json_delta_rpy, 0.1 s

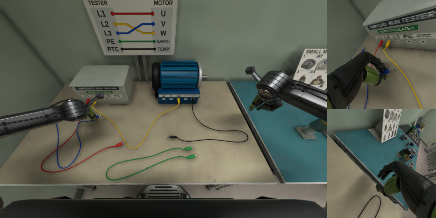R 455 -438 143, 7 2 -100, 30 -95 0, 21, tips 15 29 124, 24 65 125, 7 65 125, -10 40 66, -22 39 60. L 447 366 67, 9 -6 -99, -66 -75 -2, 8, tips 15 -34 124, 24 -56 126, 7 -57 125, -10 -41 57, -22 -41 52. Base. Head 0 52. Camera 97 0 584, 62 0 -78, 0 -100 0

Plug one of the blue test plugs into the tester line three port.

{"right": {"position": {"x": 0.4, "y": 0.0, "z": -0.2}}, "left": {"position": {"x": 4.7, "y": 0.6, "z": 4.3}, "rotation": {"roll": -1.6, "pitch": -0.6, "yaw": 3.4}, "grip": 0.00, "ring": {"ring_x": -0.5, "ring_y": -2.3, "ring_z": -1.2}}}
